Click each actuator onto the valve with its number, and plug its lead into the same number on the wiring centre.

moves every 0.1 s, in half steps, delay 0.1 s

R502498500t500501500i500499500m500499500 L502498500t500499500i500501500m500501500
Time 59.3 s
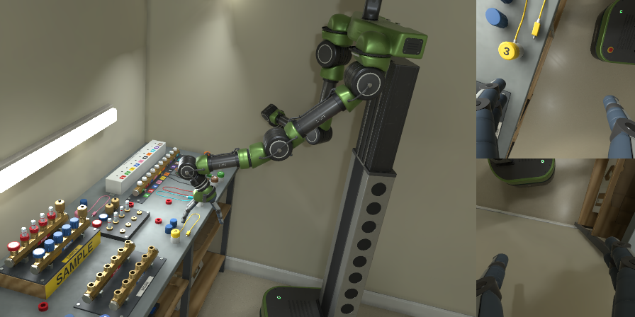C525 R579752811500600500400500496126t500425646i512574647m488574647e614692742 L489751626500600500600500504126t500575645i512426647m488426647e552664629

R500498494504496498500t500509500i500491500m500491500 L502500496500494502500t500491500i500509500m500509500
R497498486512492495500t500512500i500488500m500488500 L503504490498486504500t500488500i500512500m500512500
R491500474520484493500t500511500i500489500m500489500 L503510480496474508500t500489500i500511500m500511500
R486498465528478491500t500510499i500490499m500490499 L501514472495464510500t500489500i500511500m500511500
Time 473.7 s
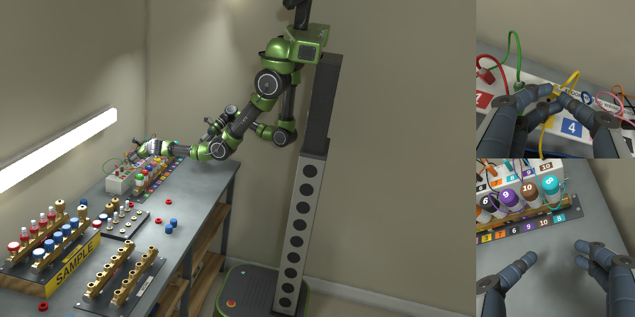C525 R475752821444582514538510592050t500466646i512533647m488533647e581712776 L389758758427566519507480598000t500510645i512488645m488504642e503701695

L504500498506500498500
L504502498510500495500
L504504496514500493500
L504504496516500493500
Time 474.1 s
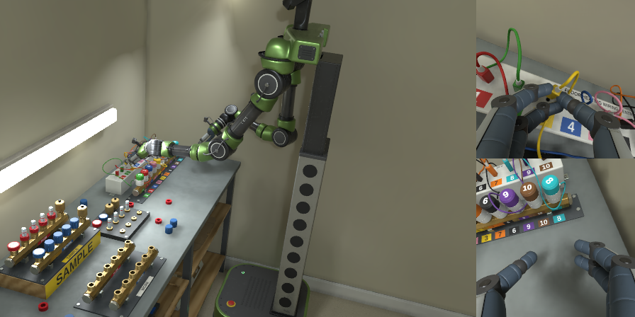C525 R475752821444582514538510592050t500466646i512533647m488533647e581712776 L389758758428566521506477597000t500510644i512488645m488504641e503701695

L504504496516500493500
L506504496516500493500
L506508496512500493500
L504512498508500496500
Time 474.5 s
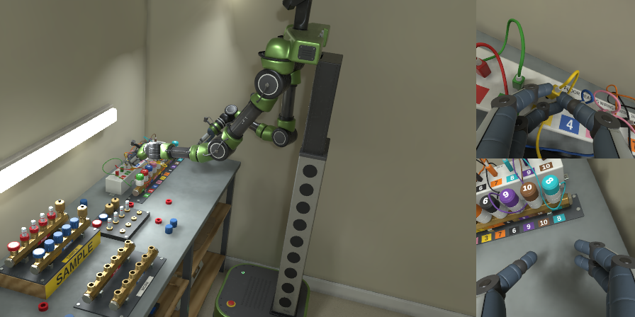C525 R475752821444582514538510592050t500466646i512533647m488533647e581712776 L389759758430567526505468595000t500510644i512488645m488504641e503701694

L502518498
L500520500
L500516500
Lt500486494i500522489m500504498
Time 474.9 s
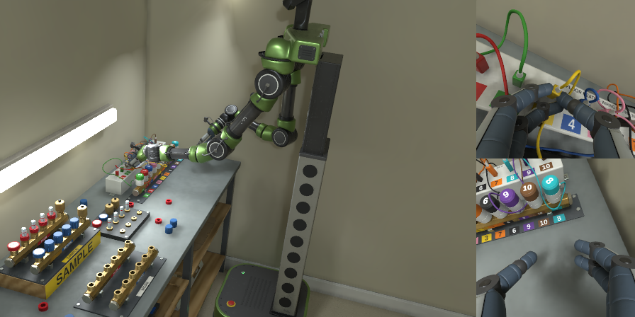C525 R475752821444582514538510592050t500466646i512533647m488533647e580712776 L389762758431567528505466594000t500510644i512489645m488504641e501700694

Lt500482492i500524488m500507496
Lt500478489i500527485m500510494
Lt500475486i500529483m500512492
Lt500472483i500532481m500514491
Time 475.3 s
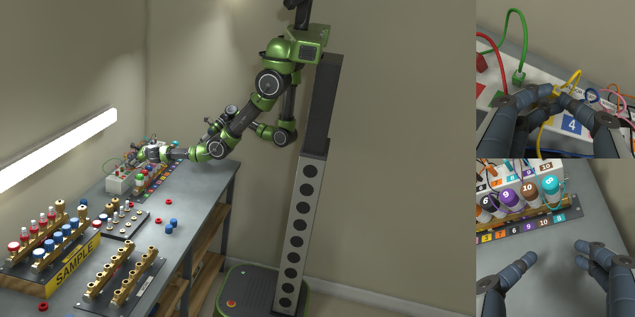C525 R475752821444582514538510592050t500466646i512533647m488533647e580712776 L389762758431567528505466594000t500509644i512489645m488506641e501699694

Lt500469480i500534479m500516489
L502512498
L502516498t500470481
L502522498m500514490
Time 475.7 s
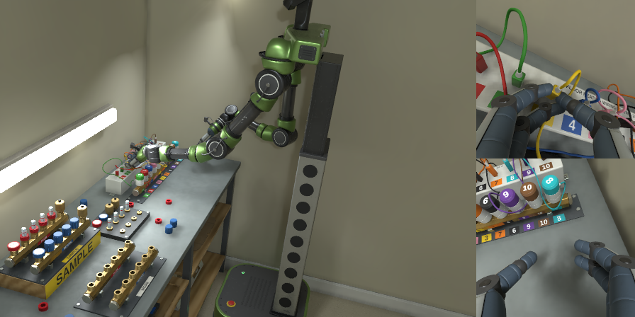C525 R475752821444582514538510592050t500466646i512533647m488533647e580712776 L389762758431567528505466594000t500509643i512489645m488507640e501699694

L502524498
L502520498
Lt500467477i500530485
hold
